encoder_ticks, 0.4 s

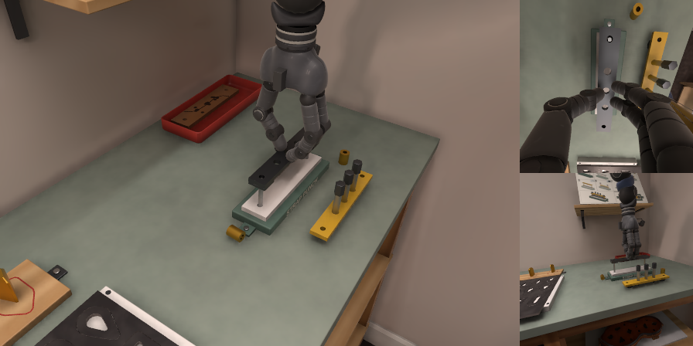R joints 137 34 -130 103 -73 35 -50, 752 -261 972, -2 0 -100, -94 -34 2, 9, tips 0 -14 176, 15 18 178, -15 18 178. Torso joints 464. Base. Camera 297 172 1403, 60 -50 -62, -61 -79 4
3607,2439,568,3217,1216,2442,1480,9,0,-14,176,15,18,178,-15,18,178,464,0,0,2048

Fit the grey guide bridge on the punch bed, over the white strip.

3603,2441,569,3221,1218,2436,1484,0,0,14,160,15,-6,168,-15,-6,168,465,0,0,2048
